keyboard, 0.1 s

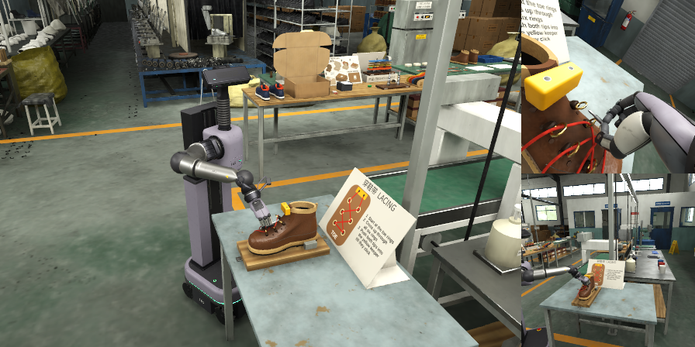R 30 821 1217, 31 95 9, 31 0 -95, 0, tips 15 32 91, 16 44 91, 6 37 57, -8 35 52. Base. Camera 968, 0 44 90, 100 1 0

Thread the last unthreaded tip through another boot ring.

> s1 e1 j2
